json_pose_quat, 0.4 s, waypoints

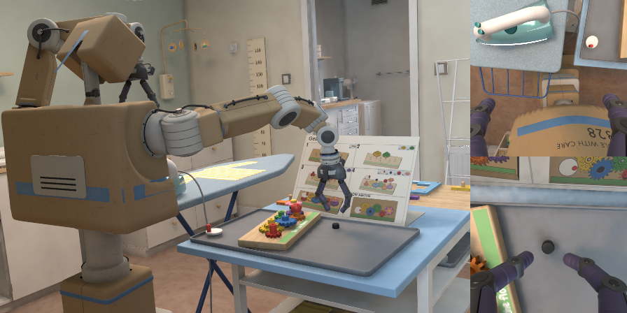R 538 -462 72, 12 -2 -99, -14 -99 0, 35, tips 0 -26 146, 0 25 147. L 276 69 413, 0 0 -100, 0 -100 0, 126, tips 0 75 146, 0 -74 147. Base. Camera -915 -992 489, 85 51 -15, 51 -86 -7
{"right": {"position": [0.538, -0.462, 0.072], "rotation": [0.006, 0.996, -0.070, 0.060], "gripper": 0.035, "thumb": [0.000, -0.026, 0.146], "index": [0.000, 0.025, 0.147]}, "left": {"position": [0.276, 0.069, 0.413], "rotation": [0.001, -1.000, 0.000, -0.001], "gripper": 0.126, "thumb": [0.000, 0.075, 0.146], "index": [0.000, -0.074, 0.147]}, "base": [0.000, 0.000, 0.000]}

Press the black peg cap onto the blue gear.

{"right": {"position": [0.538, -0.462, 0.060], "rotation": [0.002, 0.996, -0.066, 0.060]}, "left": {"position": [0.276, 0.070, 0.413], "rotation": [0.001, -1.000, 0.000, 0.001]}, "base": [0.001, 0.000, 0.001]}
